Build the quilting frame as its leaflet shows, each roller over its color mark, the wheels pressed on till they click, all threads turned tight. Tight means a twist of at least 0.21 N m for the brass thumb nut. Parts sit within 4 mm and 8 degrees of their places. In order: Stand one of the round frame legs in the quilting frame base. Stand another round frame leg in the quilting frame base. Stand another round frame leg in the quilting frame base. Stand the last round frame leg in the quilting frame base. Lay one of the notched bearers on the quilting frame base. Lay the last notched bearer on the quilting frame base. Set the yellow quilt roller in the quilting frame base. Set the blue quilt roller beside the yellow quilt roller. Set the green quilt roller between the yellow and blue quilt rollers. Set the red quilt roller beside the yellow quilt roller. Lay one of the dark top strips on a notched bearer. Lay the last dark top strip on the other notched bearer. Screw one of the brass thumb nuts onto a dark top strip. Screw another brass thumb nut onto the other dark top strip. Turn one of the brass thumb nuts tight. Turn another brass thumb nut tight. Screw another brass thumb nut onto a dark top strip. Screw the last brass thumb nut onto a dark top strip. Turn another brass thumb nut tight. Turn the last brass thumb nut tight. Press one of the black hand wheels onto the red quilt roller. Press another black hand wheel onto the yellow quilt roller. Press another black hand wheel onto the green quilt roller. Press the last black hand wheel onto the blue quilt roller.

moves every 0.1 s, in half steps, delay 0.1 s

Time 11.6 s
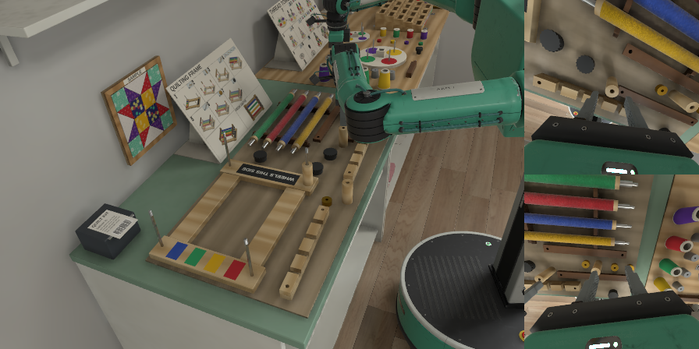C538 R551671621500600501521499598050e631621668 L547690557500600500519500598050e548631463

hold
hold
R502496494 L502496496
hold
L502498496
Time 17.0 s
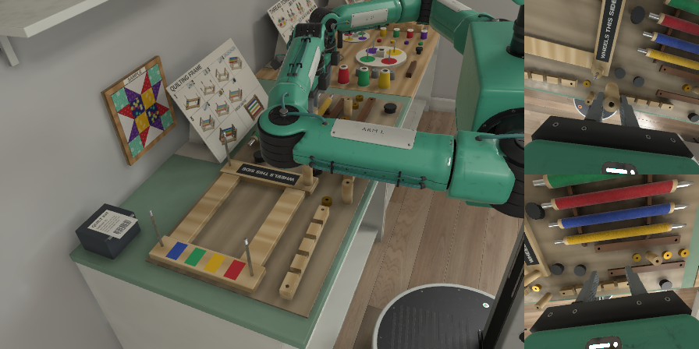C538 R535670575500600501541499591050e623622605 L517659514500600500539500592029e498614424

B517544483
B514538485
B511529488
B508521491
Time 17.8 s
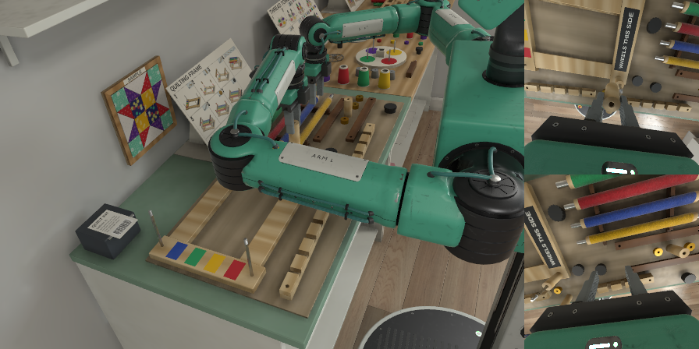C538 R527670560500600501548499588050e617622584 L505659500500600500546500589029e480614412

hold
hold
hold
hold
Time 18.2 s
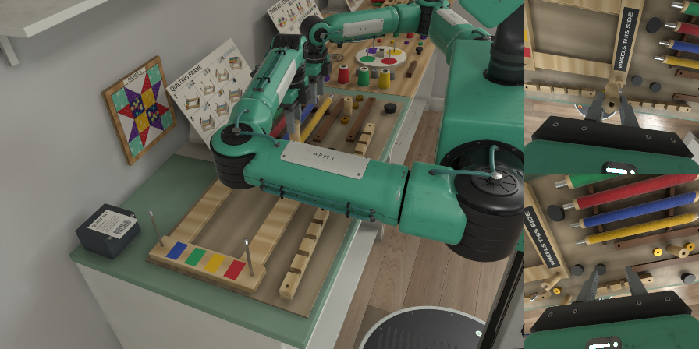C538 R527670561500600501547499588050e617622584 L505659501500600500546500589029e480614412

hold
L487498489
L466498479
L435500463
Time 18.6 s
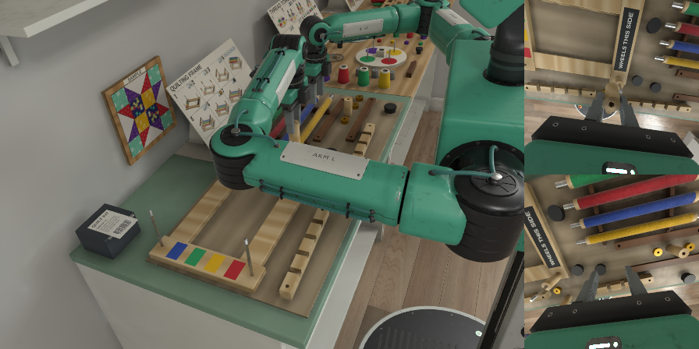C538 R527671561500600501547499588050e617622584 L504659500499600500546501589029e479614411

L410500453
L393500444
L387500440
L387500440e481498437
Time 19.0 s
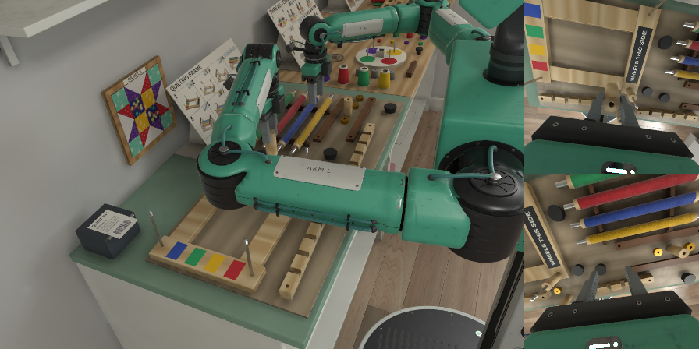C538 R527670560500600501547499588050e617622584 L486659491500600500546500589029e474615399

Re498500500 L385500439e486496443
L385500439e490498447
Re496510502 L385502441500498500500e491504457
L383494443e495498462
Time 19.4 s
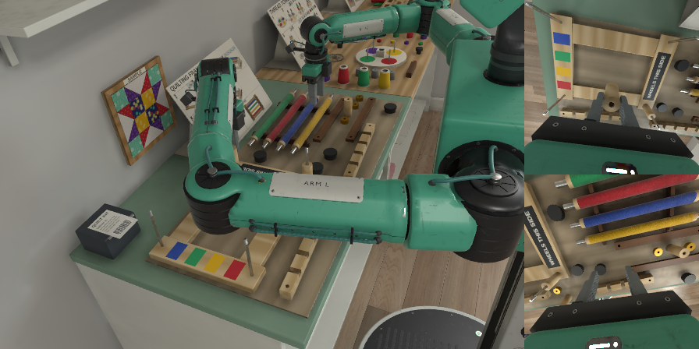C538 R527671560500600501547499588050e617623584 L461660477500600500546500589029e471616385

L387500440
L387504438
L387500440
L391500444
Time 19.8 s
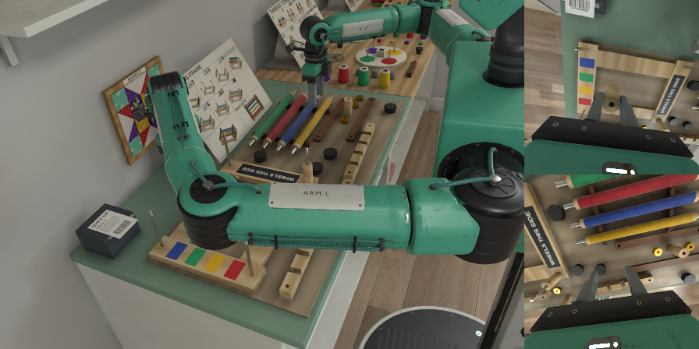C538 R527670560500600501547499588050e617622584 L435660464501600500545500589029e470615378

L402500449e503494512
L429498461e503490514
L456496475
L483498487
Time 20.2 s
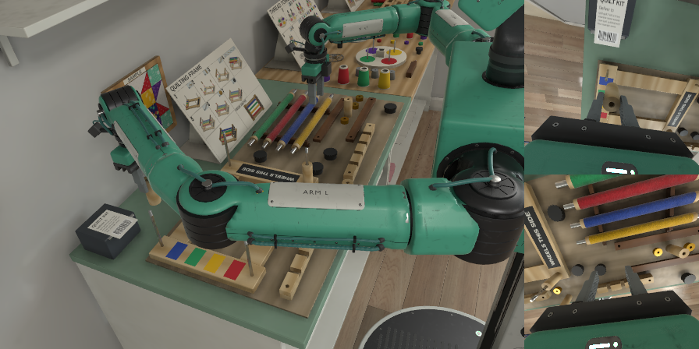C538 R527670561500600501547499588050e617622584 L414661453501600500545500589029e470614379

hold
L502498498
hold
L502500498
L502510496
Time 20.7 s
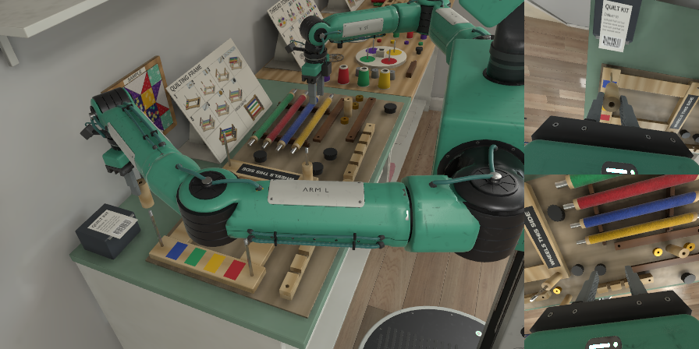C538 R527671561500600501547499588050e617621584 L412661452500600499545501589029e470614379

L502520496
L500524496
L500522496
L502522498
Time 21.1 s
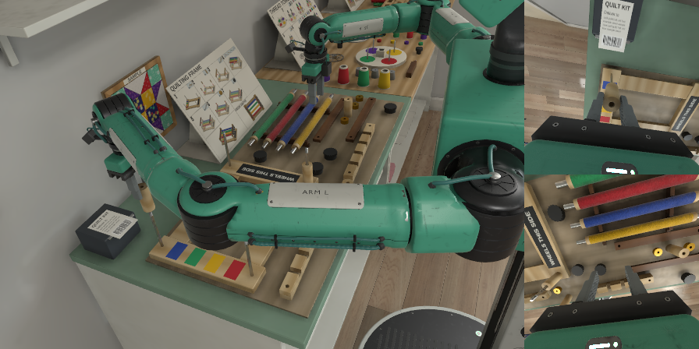C538 R527670560500600501547499588050e617621584 L411665452500600499545501589029e470616379

L504522498
L502520498
L502516498
L502508498
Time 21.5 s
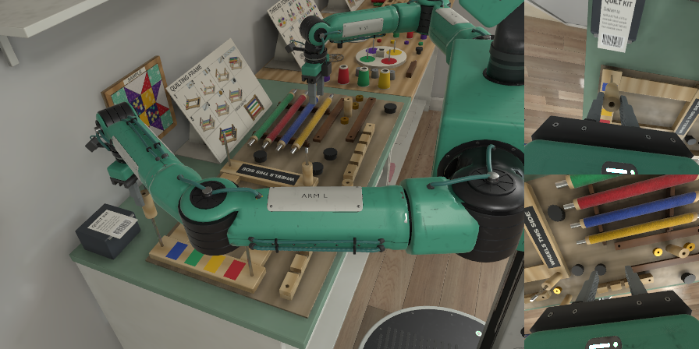C538 R527670560500600501547499588050e617621584 L411670452500600499545501589029e470619379

hold
hold
L502520498
L502544498
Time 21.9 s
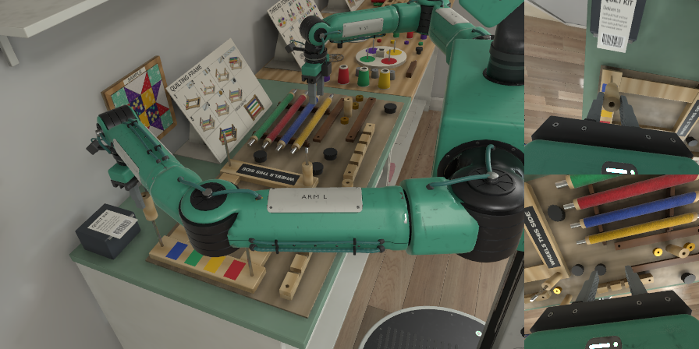C538 R527670560500600501547499588050e617621584 L411671452500600499545501589029e470620379

L502568498
L502582498e505542508
L502582498e505540512
L502572498e505532514
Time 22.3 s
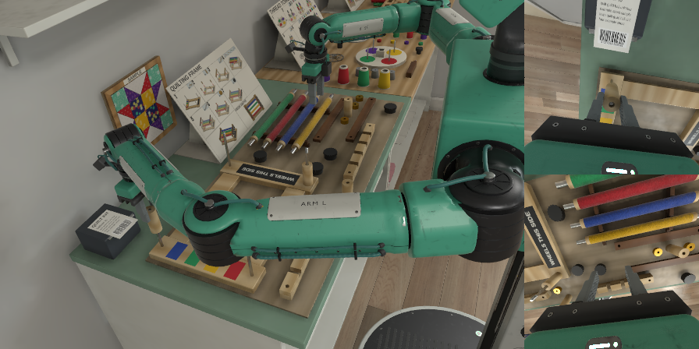C538 R527671560500600501547499588050e617622584 L411685452500600499545501589029e470627379

L502550498e505526514
L502534498e505518512
L502514498502498500500e503510508
hold
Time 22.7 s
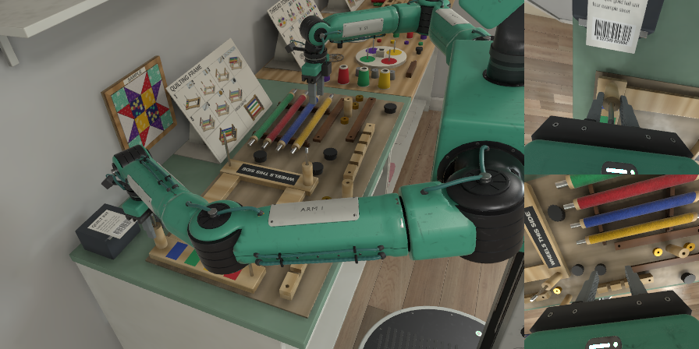C538 R527670560500600501547499588050e617622584 L411697452500600499545501589029e471632380

L502500498
hold
R502498500 L502500498500500500521
R509500509500506500500
R522506524500514500500 L502496498
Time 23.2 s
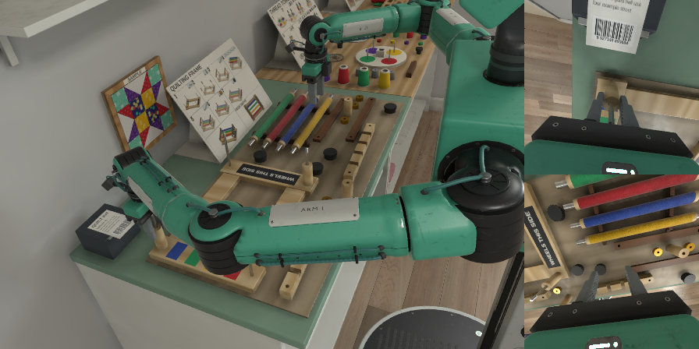C538 R527670561500600501547499588050e617622584 L411698452500600499545501590030e471632380

R542512551500520500500 L504478498
R560516574500522500500 L512458499
R571520589502524502500 L542434505
R575524595502524502500 L575420512
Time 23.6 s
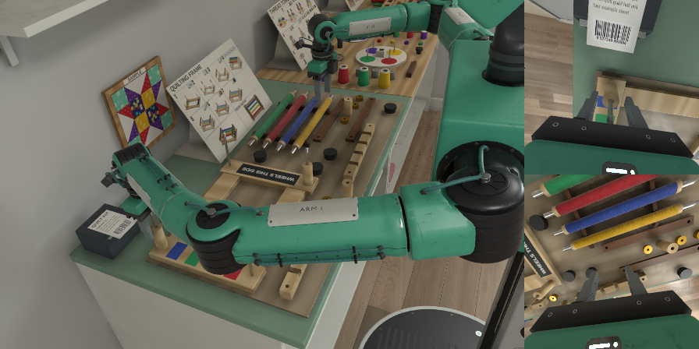C538 R535673572500600500559500581050e628622583 L412694452500600499545501590050e471631379

R576526597500524500500 L602424516e495472464
R573530595500524500500 L618438519e496472472
R567538587502526500500 L622450521500502498500
R558544574502524500500 L614458519
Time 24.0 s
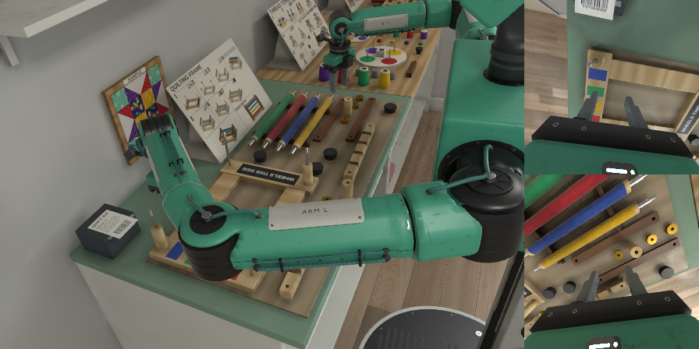C538 R551680593500600500573500569050e643620580 L432678456499600500545501590050e469624370

R536538545502520500500 L587468515
R517530519502516500500 L555480508
R504516504 L526492502
hold
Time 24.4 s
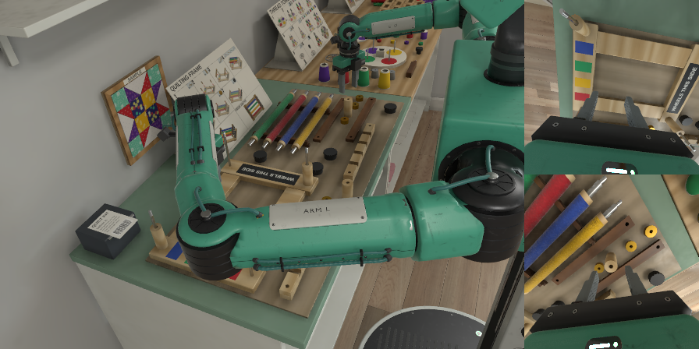C538 R559689605500600501583500556050e648620579 L451671461499600500545501589050e469622369

R500498496500500500500
L502498498
R502496498
R502496498
R502496498
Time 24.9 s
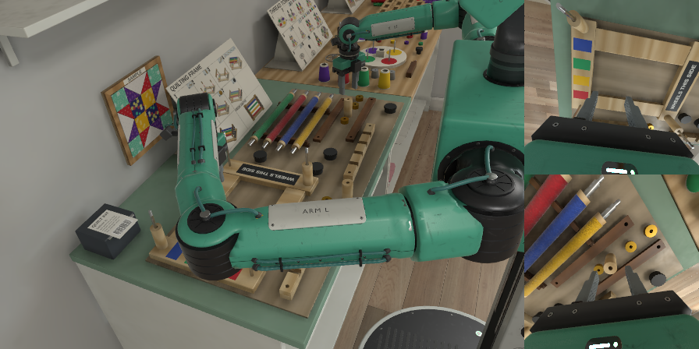C538 R559690605500600501583500556050e648620579 L452671461500600500545500589050e469622369

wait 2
R500510494
R499526490
R499540492
R502548494
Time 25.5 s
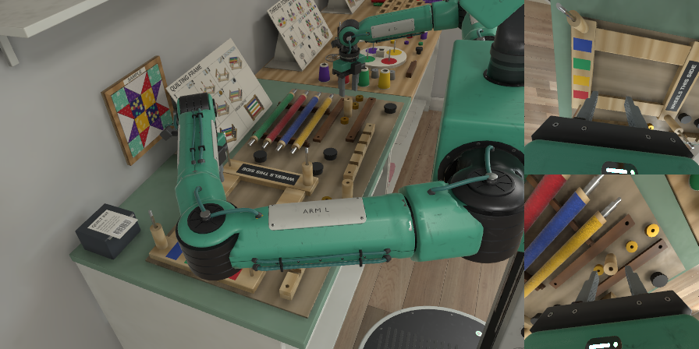C538 R559693604500600501583500556050e647620579 L452671461500600500545500589050e469622369

R502540496
R502528496500500500460
R500514496500500500460
R500502496500500500460
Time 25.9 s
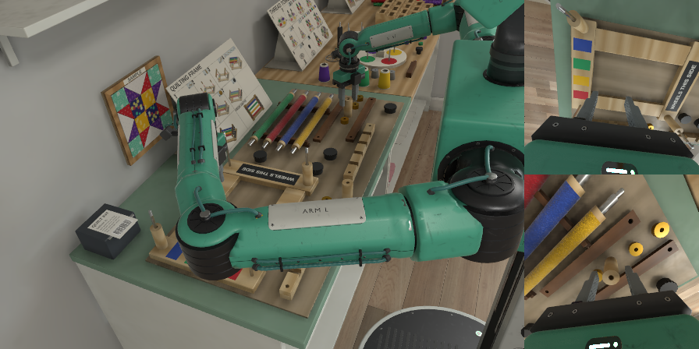C538 R559702604500600501583499556042e646621579 L452671461500600500545500589050e469622369

R502498498500500500490
R502494498500500500490
R502482498500500500490
R498462496
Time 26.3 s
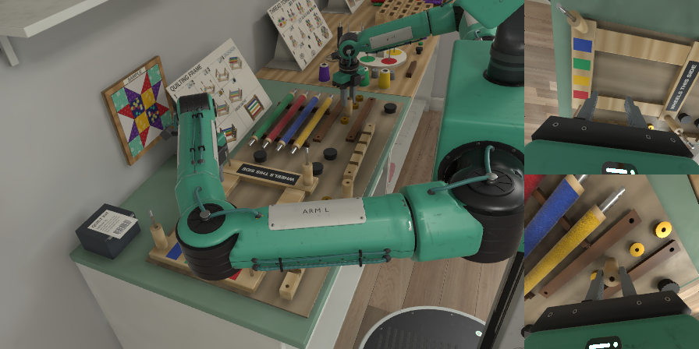C538 R559702603500600500583499556028e646621580 L452671461500600500545500589050e469622369

R489432489
R474408480
R449408466
R424422448
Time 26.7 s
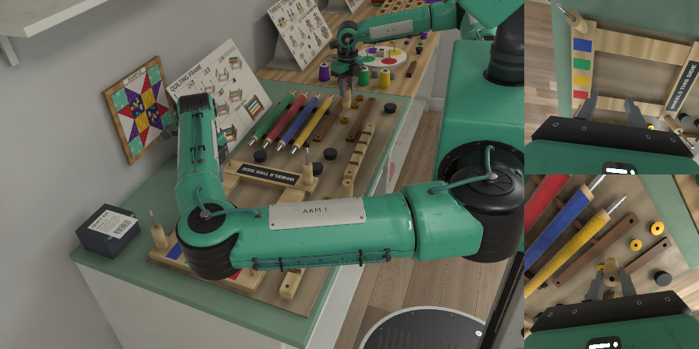C538 R556689602500600501583500555028e646620579 L452671461500600500545500589050e469622369

R405442439e417506520 Le498502504
R399460434
R396468432
R396476428498500500500
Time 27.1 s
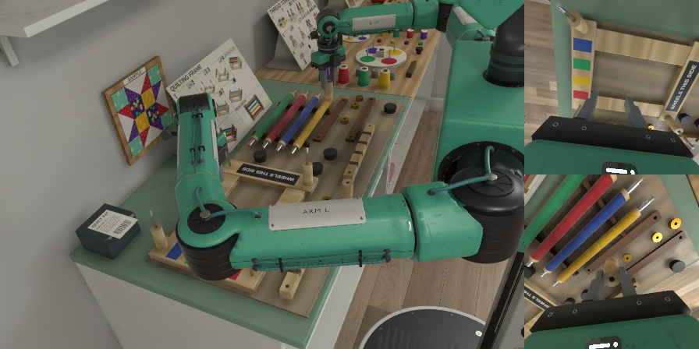C538 R537676590501600501583499556028e630622583 L452671461500600500545500589050e469622369

R394478430
R396480430
R396480430
R396478430
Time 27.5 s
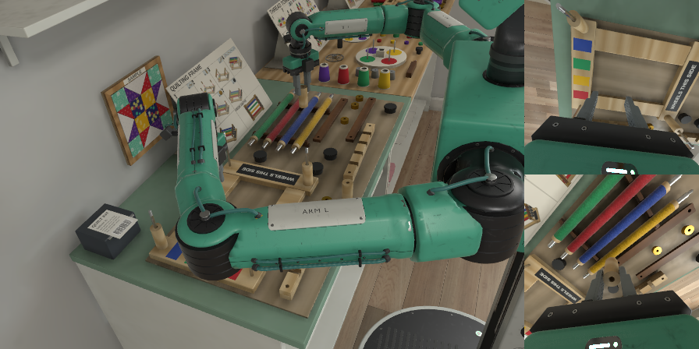C538 R514671574501600500583499556028e606623583 L452671461500600500545500589050e469622369

R396478430
R396478430
R396478430
R396478430500498502500e386488451
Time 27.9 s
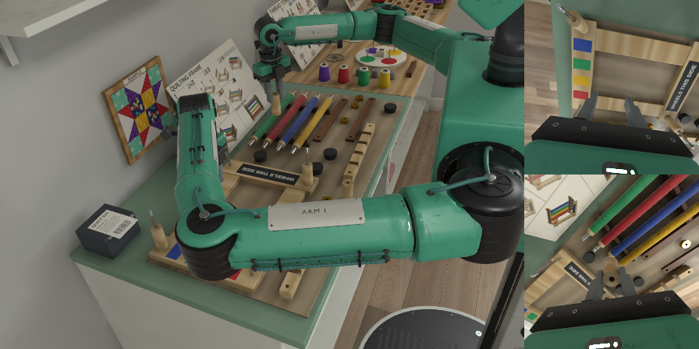C538 R491667559501600500583499555028e582623578 L452671461500600500545500589050e469622369

R396478430e387482442
R398478432
R405480435
R415482442
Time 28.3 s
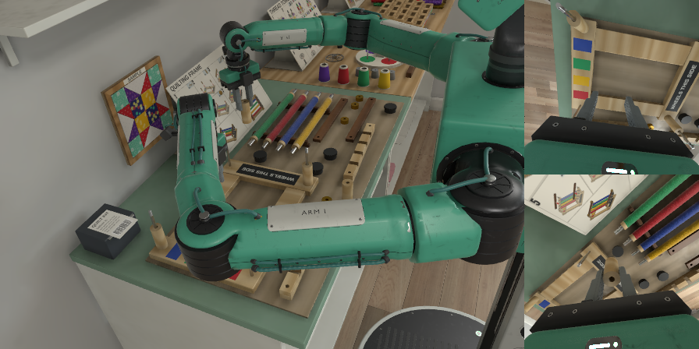C538 R468663544501600500583499556028e558620565 L452672461500600500545500589050e469622369

R437486457
R462490473
R485496489
hold
